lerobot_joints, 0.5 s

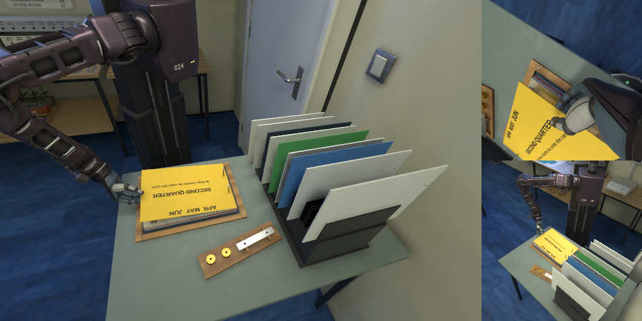R joints -54 94 -37 115 96 39 127, 218 -338 67, 80 56 -23, -7 -29 -95, 14, tips 13 27 104, 17 54 105, 3 52 105, -10 52 102, -23 52 92. Torso joints 740. Base. Camera 703 -518 660, -39 61 -70, 81 59 6
{"j1.pos": -54.1, "j2.pos": 94.5, "j3.pos": -37.3, "j4.pos": 115.4, "j5.pos": 96.4, "j6.pos": 39.2, "j7.pos": 127.1, "grip.pos": 17, "thumb_x.pos": 12.6, "thumb_y.pos": 26.6, "thumb_z.pos": 103.9, "index_x.pos": 17.0, "index_y.pos": 53.7, "index_z.pos": 105.1, "middle_x.pos": 2.9, "middle_y.pos": 52.2, "middle_z.pos": 105.0, "ring_x.pos": -10.4, "ring_y.pos": 51.6, "ring_z.pos": 101.8, "little_x.pos": -23.1, "little_y.pos": 51.7, "little_z.pos": 91.7, "t1.pos": 739.5, "forward.pos": 0.0, "left.pos": 0.0, "turn_left.pos": 0.0}

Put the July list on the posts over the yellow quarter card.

{"j1.pos": -56.0, "j2.pos": 101.9, "j3.pos": -47.6, "j4.pos": 117.7, "j5.pos": 97.2, "j6.pos": 57.6, "j7.pos": 121.9, "grip.pos": 16, "thumb_x.pos": 12.7, "thumb_y.pos": 25.8, "thumb_z.pos": 103.7, "index_x.pos": 17.8, "index_y.pos": 52.8, "index_z.pos": 105.0, "middle_x.pos": 2.9, "middle_y.pos": 52.5, "middle_z.pos": 104.8, "ring_x.pos": -10.9, "ring_y.pos": 53.2, "ring_z.pos": 102.4, "little_x.pos": -23.2, "little_y.pos": 54.4, "little_z.pos": 91.7, "t1.pos": 739.4, "forward.pos": 0.0, "left.pos": 0.1, "turn_left.pos": 0.0}
